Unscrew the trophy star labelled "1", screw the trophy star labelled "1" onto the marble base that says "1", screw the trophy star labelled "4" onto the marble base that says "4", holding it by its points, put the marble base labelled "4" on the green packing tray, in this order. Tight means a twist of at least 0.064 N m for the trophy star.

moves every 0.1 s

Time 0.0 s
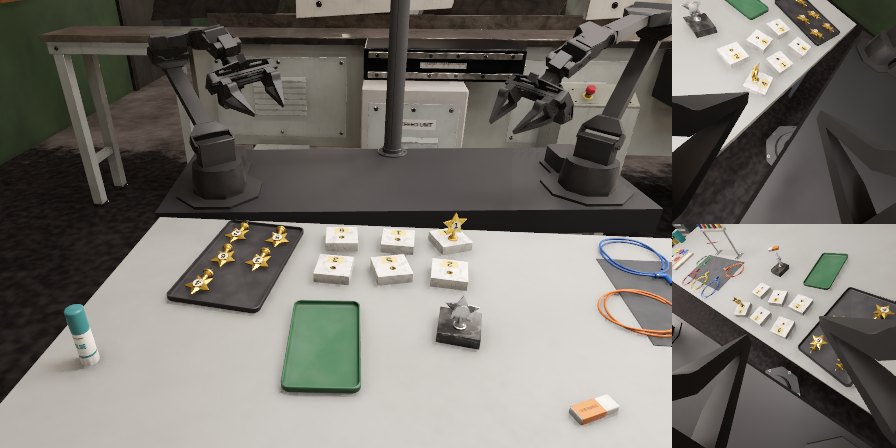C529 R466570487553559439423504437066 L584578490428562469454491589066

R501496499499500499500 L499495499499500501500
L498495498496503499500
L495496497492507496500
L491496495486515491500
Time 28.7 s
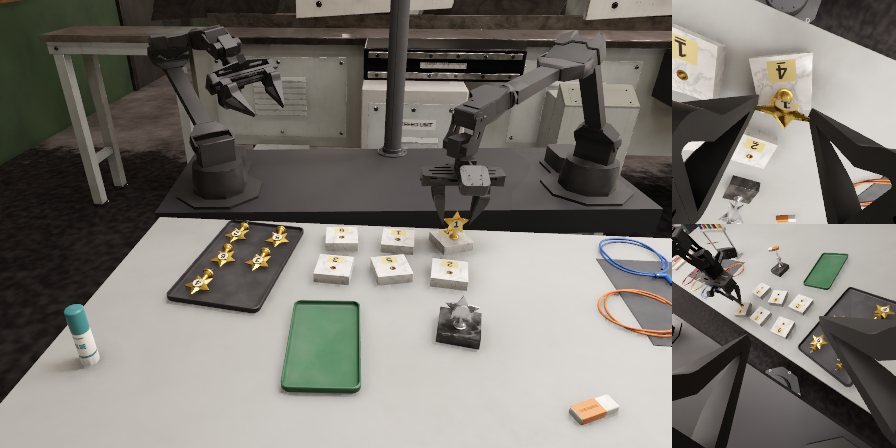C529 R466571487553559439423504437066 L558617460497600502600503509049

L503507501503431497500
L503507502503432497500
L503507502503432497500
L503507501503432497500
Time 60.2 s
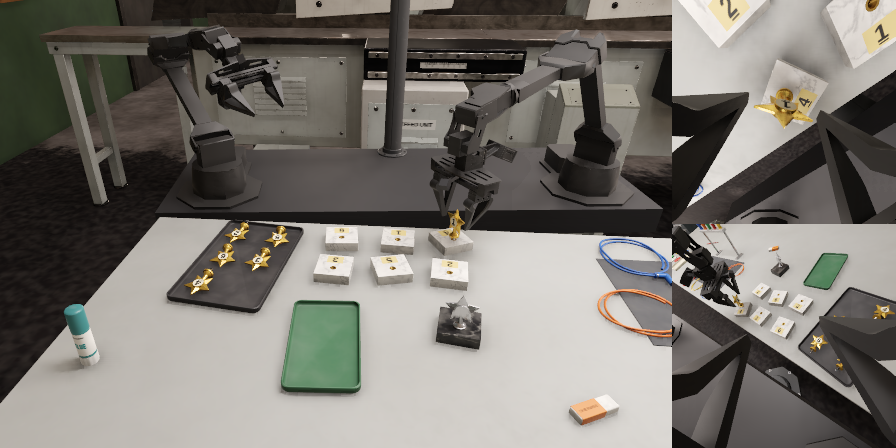C529 R466571487553559439423504437066 L558616460496600503451496587066

L495483498497504504500
L495483498496523504500
L495483498495545505500
L495484498494561505500
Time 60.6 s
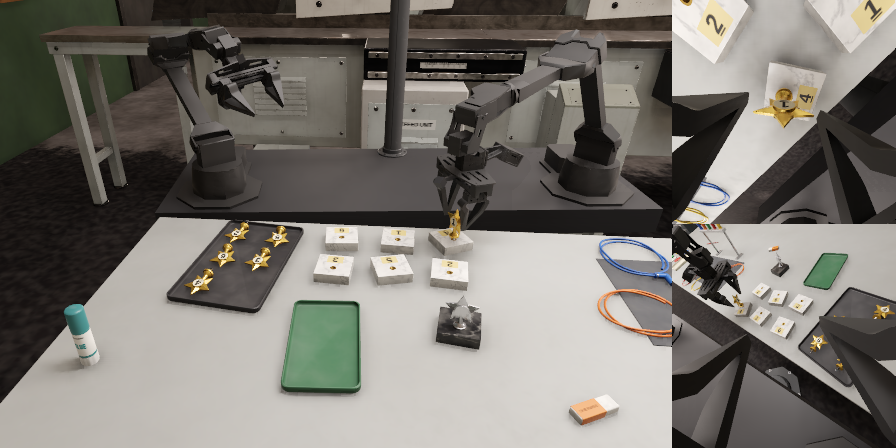C529 R466571487553559439423504437066 L558616460496600503479496598066

L495484497493567505500
L495484497493568505500
L495484497493568504500
L496484498494568504500
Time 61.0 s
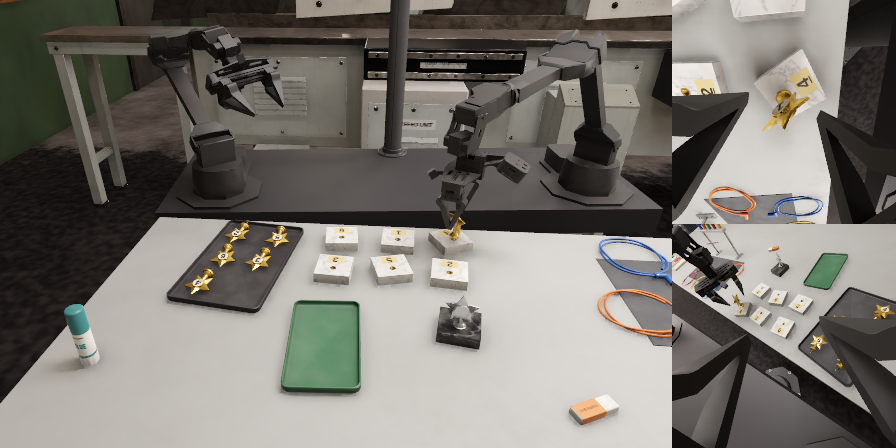C529 R466571487553559439423504437066 L557616460496600503553500585066

L496485498494568504500
L497485498494568504500
L497485498494568504500
L497485498494568504500
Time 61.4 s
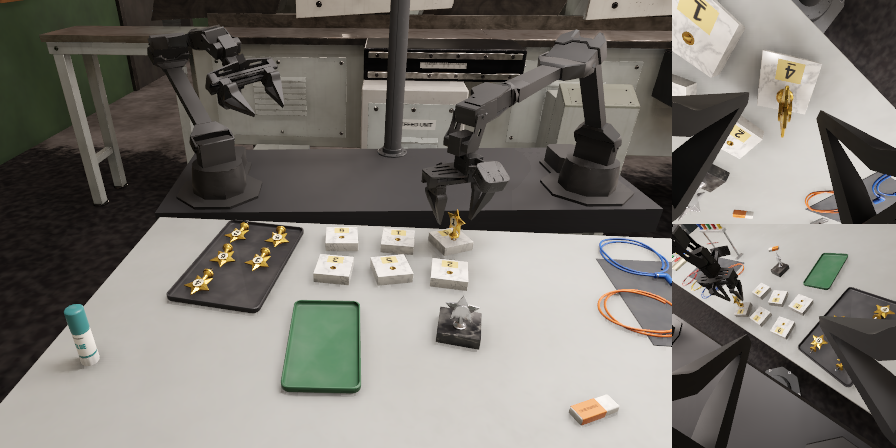C529 R466571487553559439423504437066 L557615460496600502598504522066

L497485498494568504500
L497485498494568504500
L497485498494568504500
L497485498494568504500
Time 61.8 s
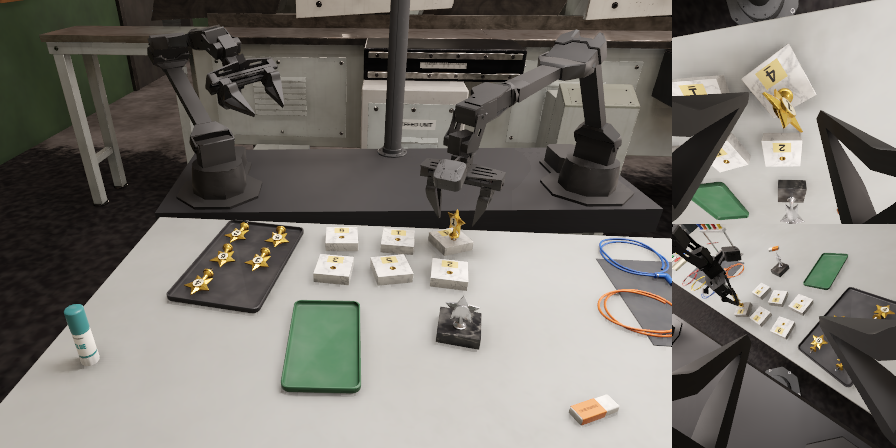C529 R466571487553559439423504437066 L557615460495600502584505446066

L497485498494565504500
L497485498495546503500
L497485498496525503500
hold
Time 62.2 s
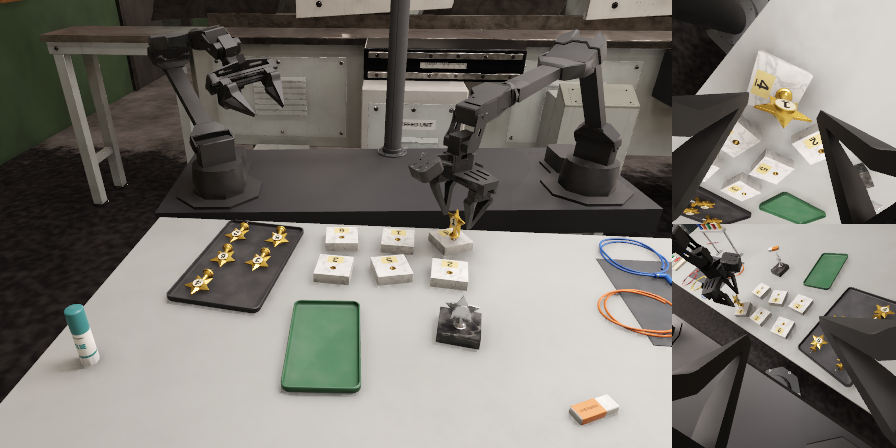C529 R466571487553559439423504437066 L557615460496600502550504413066

hold
hold
L497485498497501503460
L497485498497501503460
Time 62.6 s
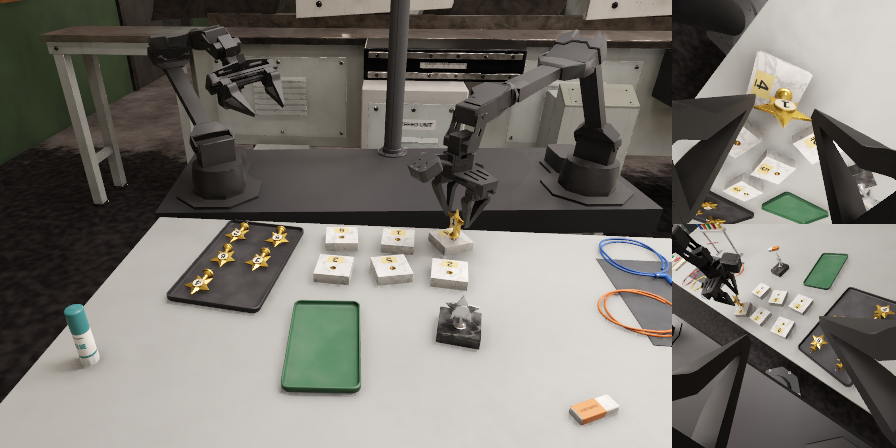C529 R466571487553559439423504437066 L557615460496600502548504412050

L497485498497501503460
L497485498498501503490
L498492500499501502490
L501503503500501499490
L503509504502488498500
L503509504502466497500
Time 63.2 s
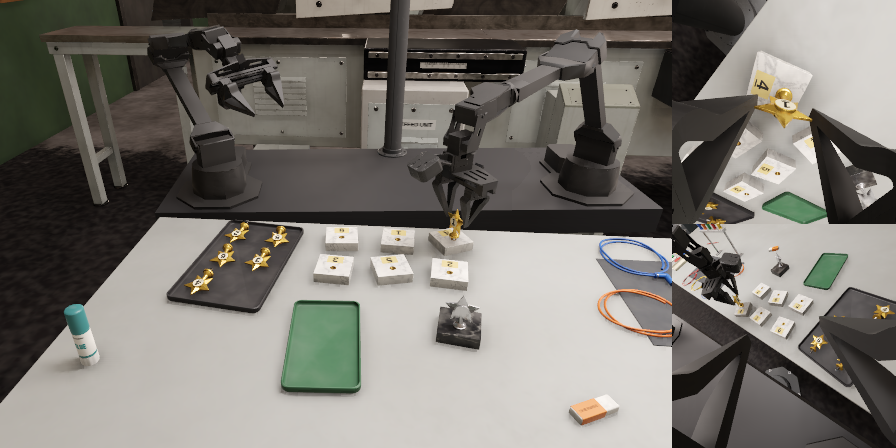C529 R466571487553559439423504437066 L557615460496600502549504413050

L503509503503446496500
L503509503504435496500
L503509503504433496500
L502508503504432496500
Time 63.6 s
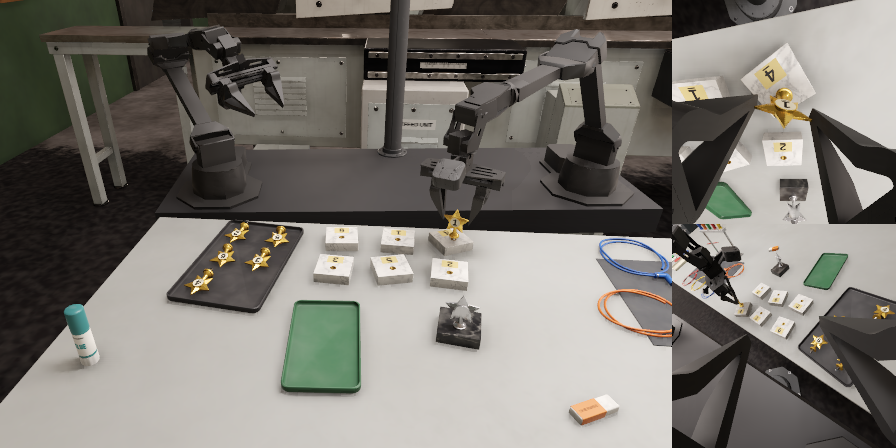C529 R466571487553559439423504437066 L557615460496600502592505462050

L502508503504432496500
L502508503504432496500
L502508503504433497500
L502507503504433497490
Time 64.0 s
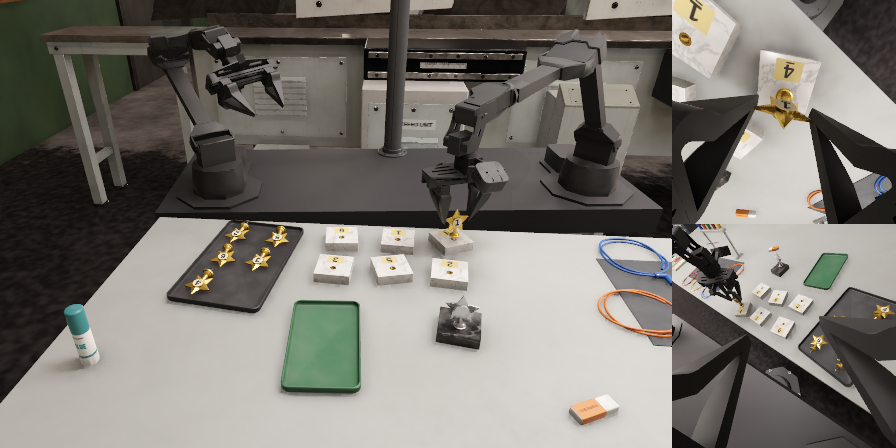C529 R466571487553559439423504437066 L558616460496600502592503538049

L501507503504432497490
L501507503504432497490
L501507503504431497500
L501507503504432497500
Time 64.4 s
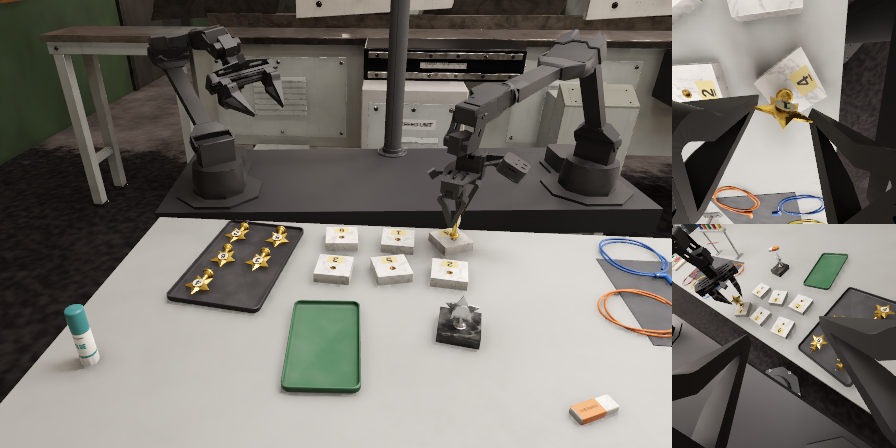C529 R466571487553559439423504437066 L558616460496600502539500592049

L501507502504432497500
L501507502504432497500
L500501501503443499500
L497490500501464502500
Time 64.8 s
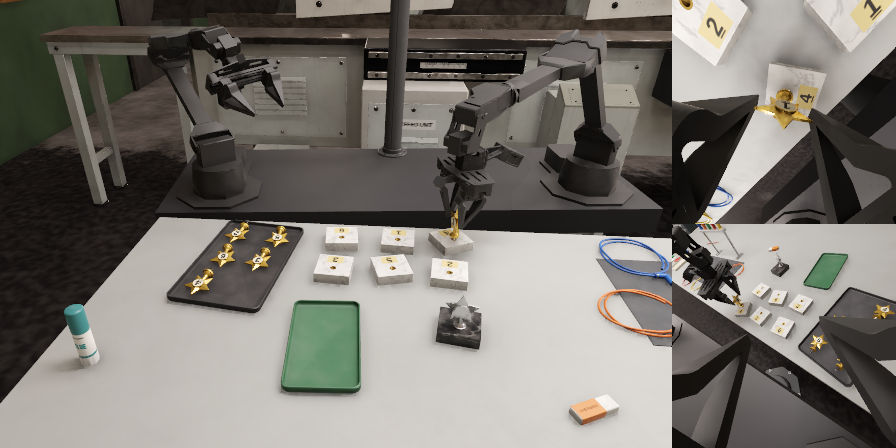C529 R466571487553559439423504437066 L558616460496600502465496594049

L495484499499484504517
hold
L496483499
hold
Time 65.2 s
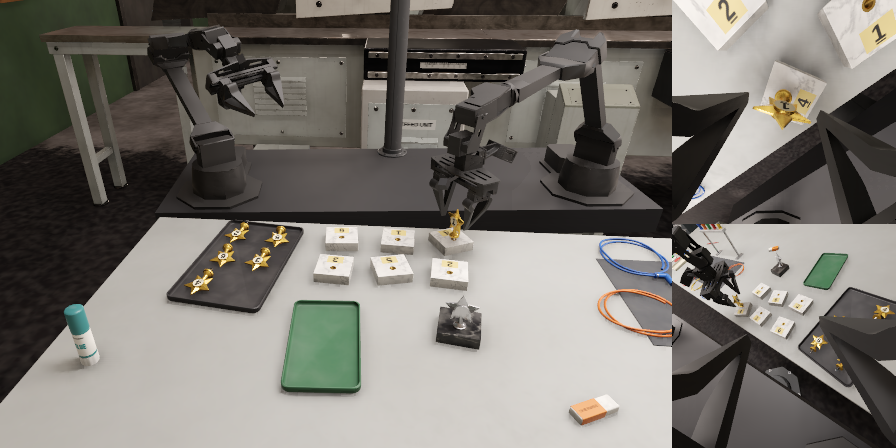C529 R466571487553559439423504437066 L557616460496600503452495588066

L496484498496512504500
L496483498495533504500
L496484498494554504500
L497484498494565504500
